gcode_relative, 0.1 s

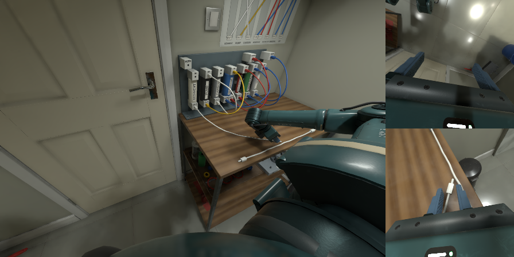R 268 -645 33, -29 -68 -67, -92 40 -2, 30. L 301 378 210, 0 0 -100, 1 100 0, 110. Base. Head -34 38. Camera 101 -48 458, 65 -44 -61, -56 -83 0

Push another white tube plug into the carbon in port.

T1 G91 G1 X-1.1 Y-2.9 Z-5.4
